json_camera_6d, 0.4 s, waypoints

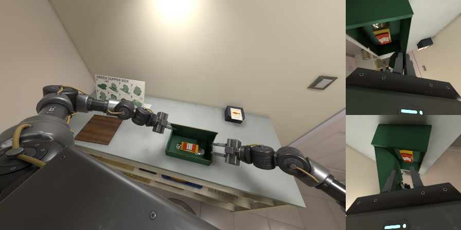R 221 179 612, -64 7 77, -25 92 -29, 34. L 9 73 675, 80 32 50, 25 -94 22, 6. Base. Camera 1574, 0 -67 -74
{"right": {"position": [0.221, 0.179, 0.612], "rotation": [0.728, 0.380, 0.570, -0.252, 0.922, -0.293], "gripper": 0.034}, "left": {"position": [0.009, 0.073, 0.675], "rotation": [-0.544, 0.052, 0.837, 0.246, -0.944, 0.218], "gripper": 0.006}, "base": [0.000, 0.000, 0.000]}

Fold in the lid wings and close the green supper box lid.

{"right": {"position": [0.219, 0.211, 0.623], "rotation": [0.728, 0.376, 0.573, -0.252, 0.924, -0.287], "gripper": 0.034}, "left": {"position": [0.002, 0.108, 0.675], "rotation": [-0.490, -0.169, 0.855, 0.189, -0.978, -0.085], "gripper": 0.001}, "base": [0.000, 0.000, 0.000]}
